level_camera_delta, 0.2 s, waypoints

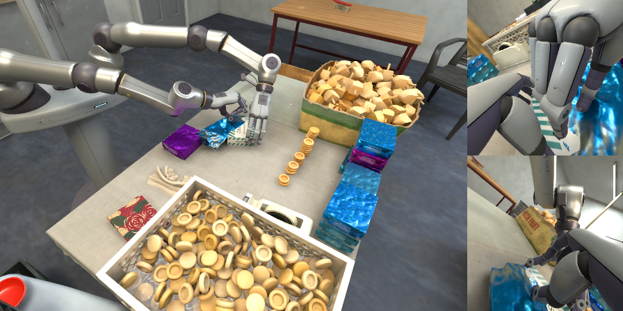R 47 586 815, 52 85 8, 79 -52 33, 16, tips 18 24 137, 25 78 138, 5 36 98, -11 31 88. L 90 629 780, -17 99 -4, 6 5 100, 106, tips 16 18 131, 29 -124 132, 5 -122 134, -18 -118 133. Camera 657, 3 70 71, 100 -4 0

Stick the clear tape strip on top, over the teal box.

R498496499500500500489t499510498i499491498m500498497r500499497 L500500500501500500500t500495501i504512504m496504501r500500500
